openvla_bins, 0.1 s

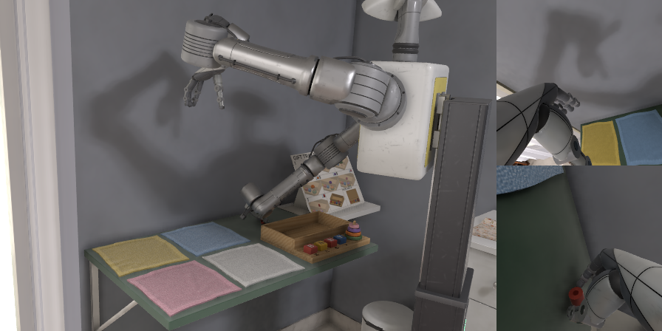R 63 233 1975, 56 66 50, -51 -21 84, 21, tips 14 25 134, 17 77 136, 7 47 78, -11 43 71. L -135 -203 1537, -4 98 21, 87 14 -47, 104, tips 9 10 133, 25 -112 135, 6 -113 135, -11 -113 131. Base. Camera 669, 4 -98 -22

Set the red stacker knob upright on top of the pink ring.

128 128 128 126 127 131 52 128 128 128 128 128 128 128 128 128 128 128 128 128 128 128 128 128 128 255 128 128 128 128 128 128 128 128 128 128 128 128 128 128 128
